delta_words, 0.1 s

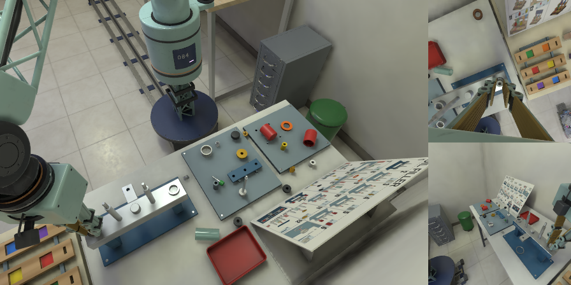R -295 598 159, 0 100 0, -100 0 -1, 19. Base. Camera 764, 0 83 56, 100 0 0

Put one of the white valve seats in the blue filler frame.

R down 1 tipaway 0 open 11
